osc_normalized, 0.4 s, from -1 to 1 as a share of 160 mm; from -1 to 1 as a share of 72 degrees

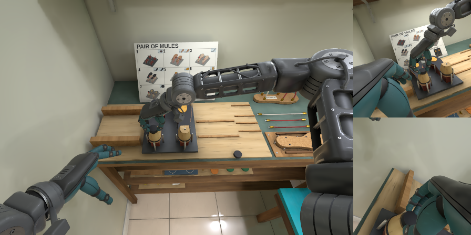R 530 -257 1020, 2 1 -100, 80 59 3, 25, tips 14 26 124, 24 65 125, 6 68 125, -10 43 56. L 437 -51 1107, -14 -39 -91, -70 69 -18, 96, tips 15 12 123, 21 -106 124, 4 -106 125, -13 -107 122. Head -46 50. Camera 213 -56 1521, 44 -46 -77, -72 -69 0

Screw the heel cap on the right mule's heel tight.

[0.003, 0.011, -0.001, 0.002, -0.001, -0.427, 0.78, 0.000, 0.000, 0.000, 0.000, 0.000, 0.000, 0.000, 0.000, 0.000, 0.000, 0.000, 0.000, 0.000, 0.000, 0.000, 0.000, 0.000, 0.000, -1.00, 0.000, 0.000, 0.000, 0.000, 0.000, 0.000, 0.000, 0.000, 0.000, 0.000, 0.000, 0.000, 0.000, 0.000]
